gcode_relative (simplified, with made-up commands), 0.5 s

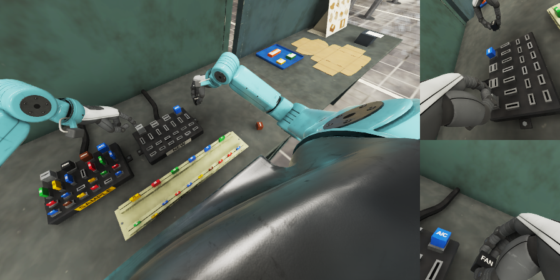R 532 -291 108, 9 25 -97, 97 -23 4, 19, tips 15 29 124, 24 63 125, 6 63 125. L 514 40 138, -7 12 -99, -51 85 14, 0, tips 33 -78 95, 29 -110 121, 6 -40 64. Base. Camera 110 -42 529, 43 -33 -84, -61 -80 0

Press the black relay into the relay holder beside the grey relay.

T1 G91 G1 X24.0 Y114.7 Z4.5 A0.1 B-0.3 C7.2 S4.0
